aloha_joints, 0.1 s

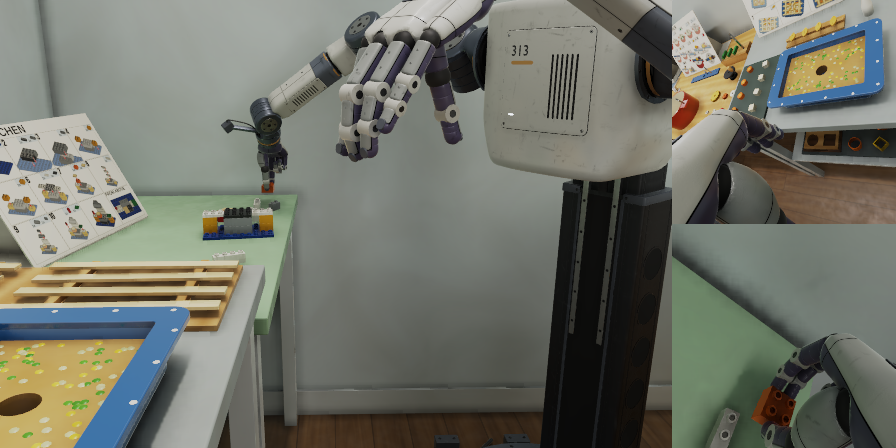R joints 43 104 -88 69 75 -57 108, 157 -851 820, 0 0 -100, -58 -81 0, 26, tips 15 25 124, 24 66 125, 7 66 125, -10 40 60, -21 40 54. L joints 75 38 -45 104 53 -103 45, 592 199 1085, 0 0 -100, -100 0 0, 96, tips 15 12 123, 21 -106 124, 4 -106 125, -13 -107 122, -28 -104 102. Torso joints 649. Base. Camera 941 592 1150, -55 -79 -26, -82 58 -1
[1.304, 0.670, -0.787, 1.815, 0.932, -1.804, 0.787, 1.00, 0.015, 0.012, 0.123, 0.021, -0.106, 0.124, 0.004, -0.106, 0.125, -0.013, -0.107, 0.122, -0.028, -0.104, 0.102, 0.744, 1.810, -1.540, 1.212, 1.306, -1.001, 1.883, 0.27, 0.015, 0.025, 0.124, 0.024, 0.066, 0.125, 0.007, 0.066, 0.125, -0.010, 0.040, 0.060, -0.021, 0.040, 0.054, 0.649, 0.000, 0.000, 0.000]

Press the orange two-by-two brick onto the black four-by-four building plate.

[1.304, 0.669, -0.788, 1.814, 0.931, -1.804, 0.787, 1.00, 0.015, 0.012, 0.123, 0.021, -0.106, 0.124, 0.004, -0.106, 0.125, -0.013, -0.107, 0.122, -0.028, -0.104, 0.102, 0.752, 1.860, -1.423, 1.396, 1.220, -1.141, 1.969, 0.12, 0.017, 0.045, 0.118, 0.023, 0.057, 0.122, 0.006, 0.056, 0.121, -0.010, 0.040, 0.058, -0.021, 0.040, 0.053, 0.649, 0.000, 0.000, 0.000]
